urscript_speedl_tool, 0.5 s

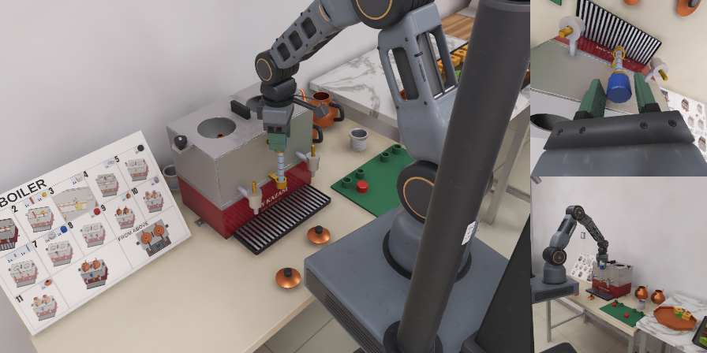R 6 613 889, 1 100 0, -22 0 -98, 46. Base. Camera 1604, -3 63 77, 100 5 0

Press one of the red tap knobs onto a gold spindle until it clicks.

speedl(in_tool([0.017, -0.011, -0.092, 0.00, 0.00, 0.05]), a=5)
rq_move(131)
set_base([0.000, 0.000, 0.000])
